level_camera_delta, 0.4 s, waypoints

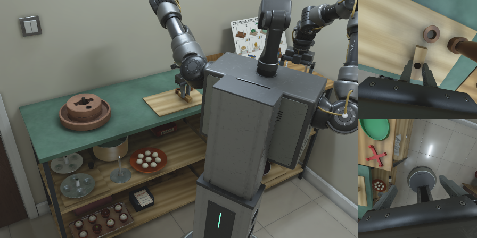R 524 686 1316, 0 100 0, 85 0 -52, 110. L 66 917 1521, 0 100 0, 79 0 61, 25. Camera 961, 2 58 82, 100 -3 0

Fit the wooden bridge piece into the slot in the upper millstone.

R500500499500501500500 L501428501500500500487
